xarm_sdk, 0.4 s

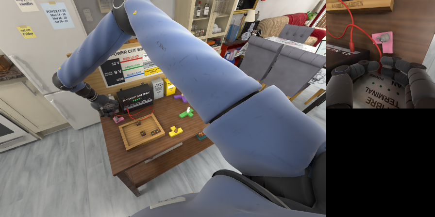R 801 75 50, 11 -35 -93, -12 92 -36, 2, tips 0 -14 159, 15 9 160, -15 11 161. Base. Head -22 46. Camera 132 -32 687, 64 -26 -72, -38 -93 0
arm.set_servo_cartesian([801.0, 75.4, 50.0, -158.6, 3.4, -171.0])
arm.set_gripper_position(11)
arm.move_thumb(0.0, -14.4, 159.2)
arm.move_index(15.2, 8.7, 160.1)
arm.move_middle(-15.2, 11.5, 160.9)
base.move(0.0, 0.0, 0.0)
head.move(-22.1, 46.0)

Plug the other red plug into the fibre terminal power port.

arm.set_servo_cartesian([800.6, 75.5, 51.3, -158.6, 3.5, -171.1])
arm.set_gripper_position(167)
arm.move_thumb(0.0, -26.2, 158.5)
arm.move_index(15.2, 24.0, 159.4)
arm.move_middle(-15.2, 27.7, 159.3)
base.move(-0.1, 0.2, 0.0)
head.move(-22.0, 46.0)
